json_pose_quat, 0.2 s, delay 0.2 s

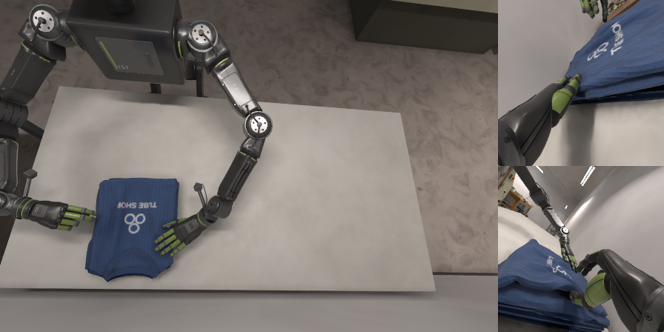R 576 -128 917, 11 66 -75, 12 74 67, 41, tips 15 19 124, 24 75 125, 6 74 125, -10 40 66, -21 39 60. L 616 162 809, 17 -23 -96, -54 79 -29, 30, tips 56 -104 74, 27 -144 97, 4 -153 102, -18 -144 99, -40 -123 86. Base. Camera 644 323 1740, -31 9 -95, -3 99 10
{"right": {"position": [0.576, -0.128, 0.917], "rotation": [0.029, 0.074, 0.931, 0.355], "gripper": 0.041, "thumb": [0.015, 0.019, 0.124], "index": [0.024, 0.075, 0.125], "middle": [0.006, 0.074, 0.125], "ring": [-0.010, 0.040, 0.066], "little": [-0.021, 0.039, 0.060]}, "left": {"position": [0.616, 0.162, 0.809], "rotation": [0.046, -0.293, 0.945, -0.137], "gripper": 0.030, "thumb": [0.056, -0.104, 0.074], "index": [0.027, -0.144, 0.097], "middle": [0.004, -0.153, 0.102], "ring": [-0.018, -0.144, 0.099], "little": [-0.040, -0.123, 0.086]}, "base": [0.000, 0.000, 0.000]}

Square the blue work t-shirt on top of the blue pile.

{"right": {"position": [0.580, -0.114, 0.901], "thumb": [0.015, 0.019, 0.125], "index": [0.024, 0.074, 0.125]}, "left": {"position": [0.616, 0.162, 0.808], "rotation": [0.043, -0.293, 0.946, -0.133], "gripper": 0.029, "index": [0.027, -0.143, 0.097], "middle": [0.004, -0.152, 0.103], "ring": [-0.018, -0.142, 0.100]}}
